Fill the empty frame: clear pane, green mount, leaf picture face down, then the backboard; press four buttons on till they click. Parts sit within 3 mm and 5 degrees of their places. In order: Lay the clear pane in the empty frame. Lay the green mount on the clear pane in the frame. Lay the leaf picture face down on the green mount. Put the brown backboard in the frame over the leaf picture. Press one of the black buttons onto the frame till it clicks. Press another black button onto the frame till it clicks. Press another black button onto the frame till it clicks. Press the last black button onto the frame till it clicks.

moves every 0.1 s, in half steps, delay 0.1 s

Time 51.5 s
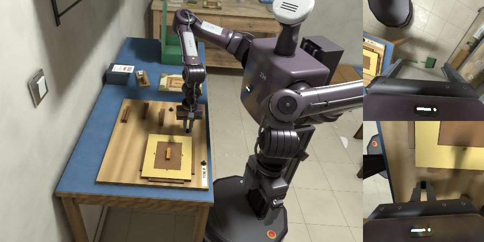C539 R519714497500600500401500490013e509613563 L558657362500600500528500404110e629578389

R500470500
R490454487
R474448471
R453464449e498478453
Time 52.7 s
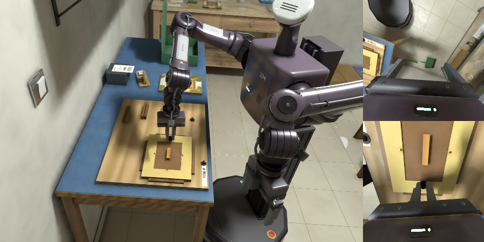C539 R500708476500600500401500490013e508610544 L558657362500600500528500404110e629578389

hold
R502504501500502500500
R502510501
R500512503
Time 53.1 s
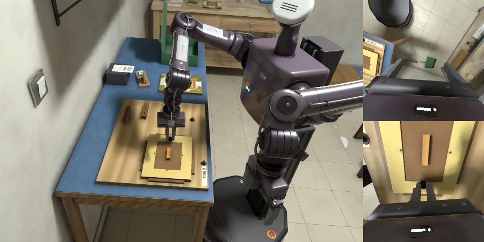C539 R500709476501600501400501491013e507610544 L558657362500600500528500404110e629578389

R500512503499500502500
hold
R503502502
hold
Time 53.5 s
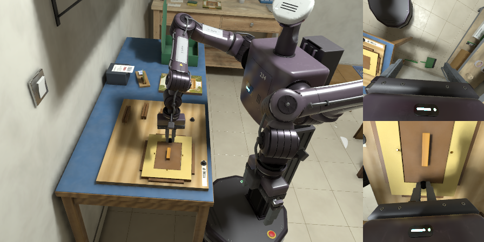C539 R500710476500600500400500491013e507611544 L558657362500600500528500404110e629578389

hold
R502512504
R502522504
R502528504
R502530504
R503530502
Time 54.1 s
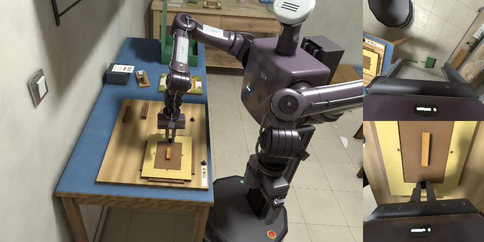C539 R499710476499600500400499491013e507612543 L558657363500600500528500404110e628578389

hold
hold
hold
R503516502500500500510
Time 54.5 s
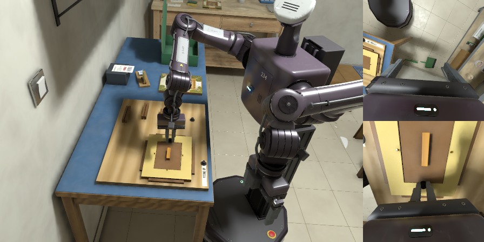C539 R499710476499600500400499491013e507612543 L558657363500600500528500404110e628578389

R503504502500500500507
R503502502
R503498502
R505484504
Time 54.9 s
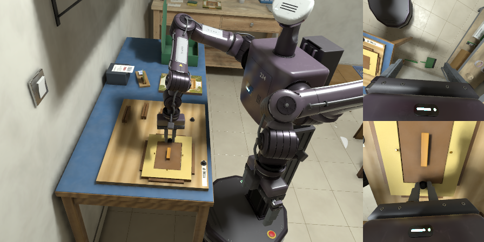C539 R499710476500600500400500491020e507611543 L558657362500600500528500404110e629578389

R504468508
R502462537500498500500
R501466568
R499480594498496499500e515484586
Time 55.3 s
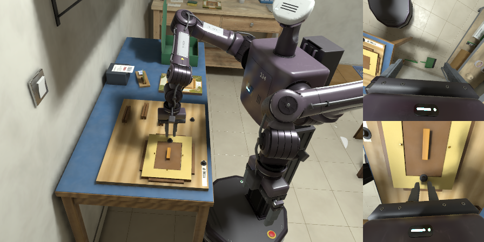C539 R500703483500600500401500490020e509608552 L558657362500600500528500404110e629578389

R501496608498496499500e521492596
R501504611500496500500
R501504611502496501500
R501504611502496501500
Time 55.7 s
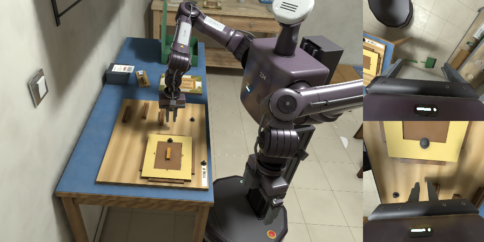C539 R499703510499600500401499486020e515607575 L558657363500600500528500404110e629578389

R501504611501494498500
R500504610
R501504601500496500500e555520577
R501504576
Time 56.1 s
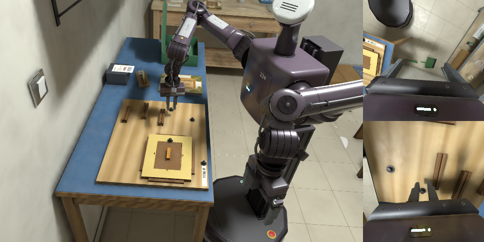C539 R499704530500600500401500483020e526612595 L558657363500600500528500404110e629578389

R501502546
R502500521503498500500
R501500506
hold
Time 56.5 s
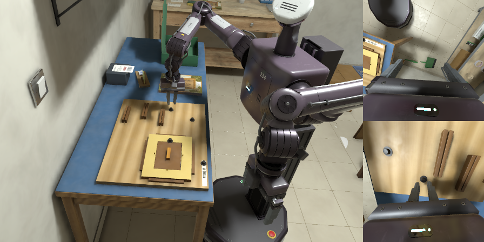C539 R499705537500600500402500482020e530614599 L558657363500600500528500404110e629578389

R502498501
R502500501
R502510501
R502522501
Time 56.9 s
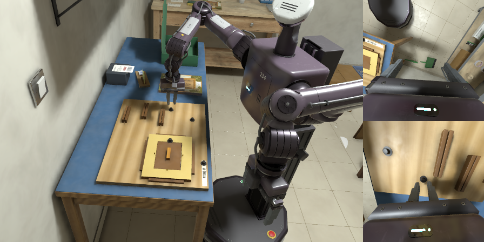C539 R499706537500600500402500482020e530614599 L558657363500600500528500404110e629578389

R502534501
R502538501
R502530501
R503518500497500500500
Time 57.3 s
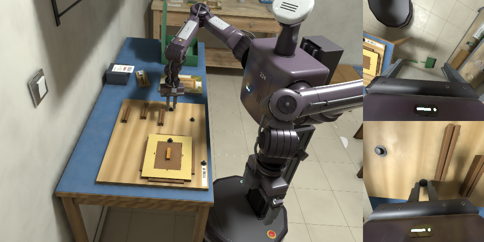C539 R499713537500600501402500482020e528616598 L558657363500600500528500404110e629578389

R503508500
hold
hold
R502500501500500500480
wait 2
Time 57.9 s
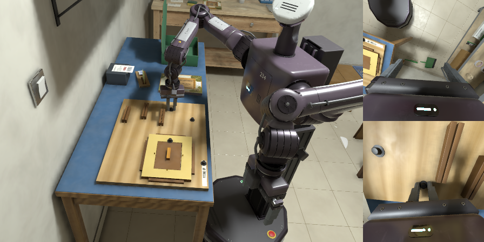C539 R499714536500600499402500482020e528617599 L558657363500600500528500404110e629578389

hold
hold
hold
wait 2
R502484501
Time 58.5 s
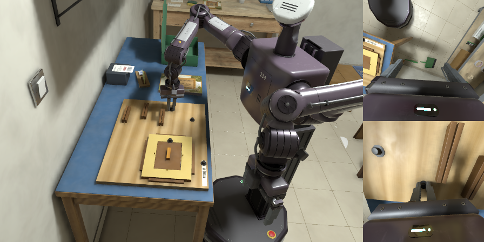C539 R499714537500600500402500482013e528617599 L558657363500600500528500404110e629578389

R500466497
R496452475
R493448447e471460456
R486466419
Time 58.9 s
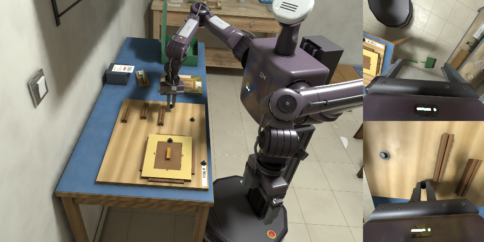C539 R498705531500600499402500482013e526612595 L558657363500600500528500404110e629578389

R483488400
R482500391
R482500391
R482498394
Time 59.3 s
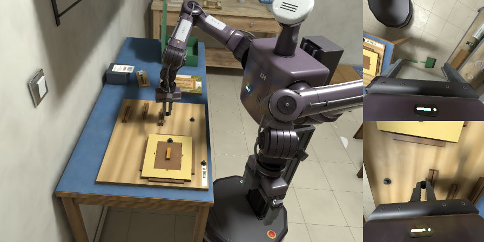C539 R493704504500600500402500482013e514608574 L558657362500600500528500404110e629578389

R482498394e468494393
R484498392
R482498394
R481500393
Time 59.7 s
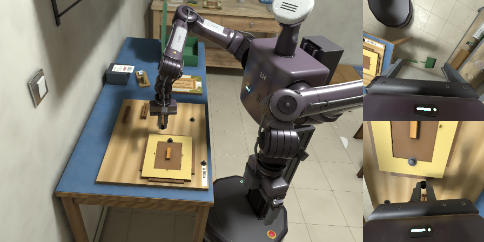C539 R489704480500600500402500482013e509608550 L558657362500600500528500404110e629578389

R481500396
R481500398
R483502407
R490514437
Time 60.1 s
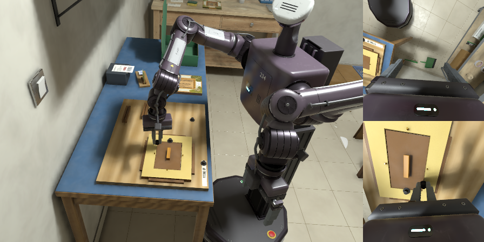C539 R485704460500600500402500482013e510611527 L558657362500600500528500404110e629578389

R496520469
R498514493
R499504502
hold
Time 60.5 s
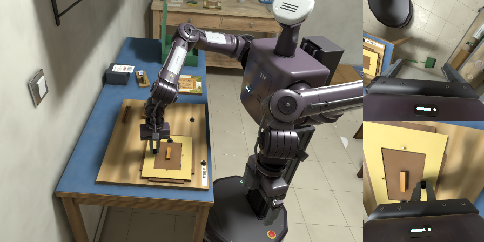C539 R484707456500600499402500482013e510613522 L558657363500600500528500404110e629578389

hold
R502504504
R502508504502502501500
R502514504
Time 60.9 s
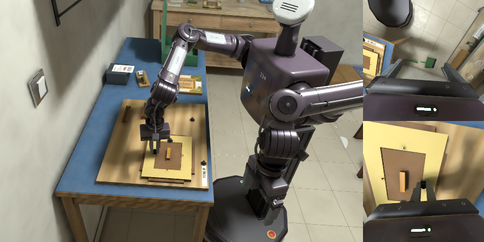C539 R485709456500600500402500482013e510614522 L558657362500600500528500404110e629578389

R500514503500500500500
hold
R502502501
hold
hold
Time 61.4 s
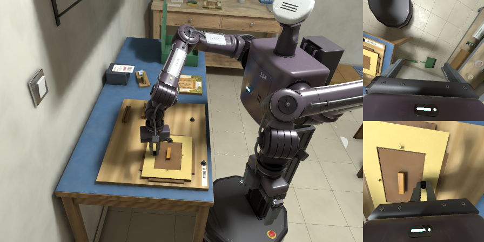C539 R484710456500600500402500482013e510615522 L558657362500600500528500404110e629578389

R503512502
R502522504
R502526504
R502530501
hold
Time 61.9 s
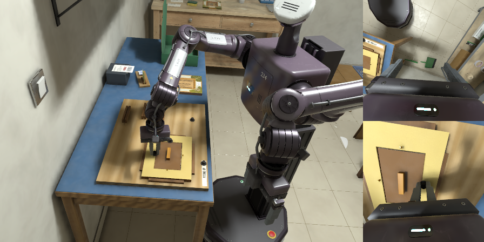C539 R484711456499600500402499483013e510616521 L559657363500600500528500404110e629578389

hold
R503516502501500498510
R503504502501500498507
R503500502
